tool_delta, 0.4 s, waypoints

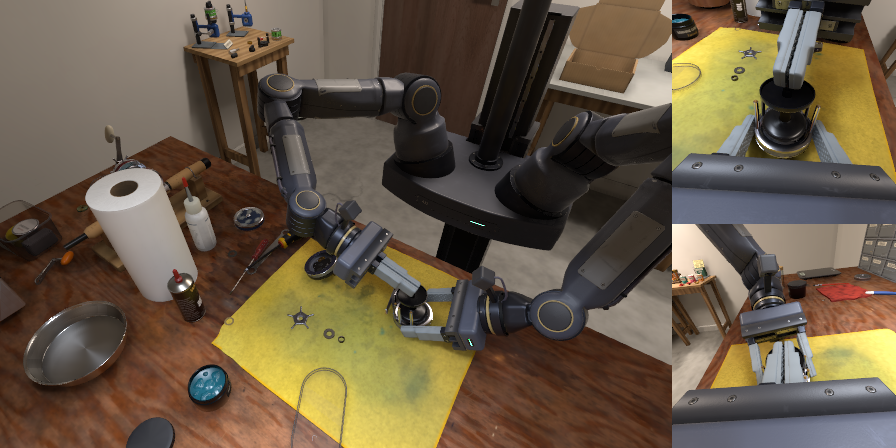R 123 504 379, 80 25 -54, -56 2 -83, 2. L 139 572 372, -80 51 33, 40 2 92, 69. Base. Camera 594, 0 69 73, 100 0 0

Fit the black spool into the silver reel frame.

R496499502500501499499 L499500501500500500490 B500500500
